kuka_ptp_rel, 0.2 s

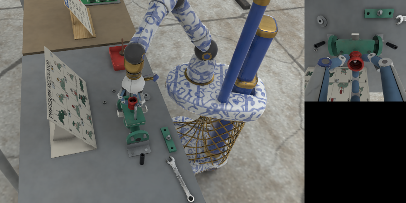R joints -5 33 64 95 -31 72 -9, 353 354 191, 1 0 -100, 10 100 0, 36, tips 0 -24 147, 22 13 146, -23 14 146. Torso joints 528. Base. Camera 221 1095 1063, 4 -65 -76, -99 -14 7

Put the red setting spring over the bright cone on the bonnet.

PTP_REL {A1 0.12, A2 -0.04, A3 -0.06, A4 0.66, A5 -0.06, A6 -0.58, A7 0.18}
GRIP(21.1)
